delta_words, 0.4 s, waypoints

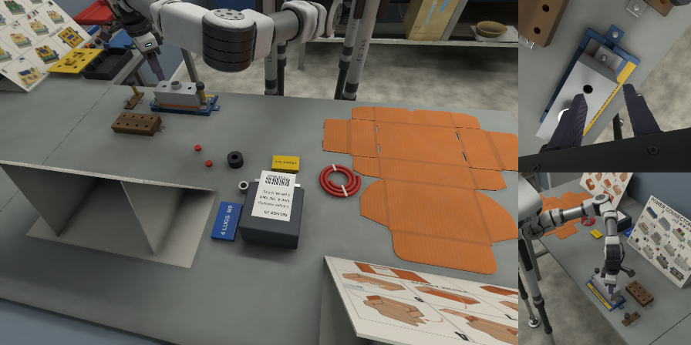R -343 413 699, 1 100 0, -55 0 83, 42. Base. Camera 524, -6 81 59, 100 7 0

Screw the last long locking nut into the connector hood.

R left 91 down 1 away 32 ccw 32 B500500500
